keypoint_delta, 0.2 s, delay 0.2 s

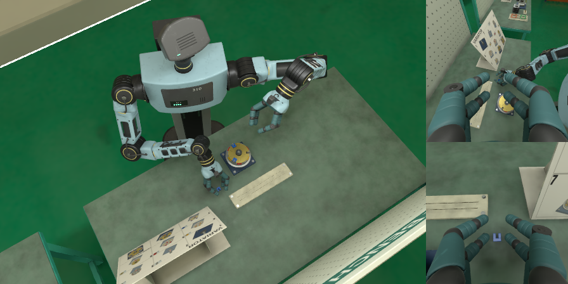R 4 1418 391, 35 71 -61, -87 0 -50, 27, tips 19 -21 131, 19 22 131, -19 22 131, -19 -21 131. L 137 1046 507, -54 65 -53, -70 0 72, 23, tips 18 20 131, 19 -20 131, -19 -20 131, -19 20 131. Base. Camera 1463, -2 92 39, 100 2 0

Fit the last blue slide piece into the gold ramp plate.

R500516501495499497502499502t500501500i500499500m500499500 L500500500503500497497500503i500500500m500500500r500499499 B500500500
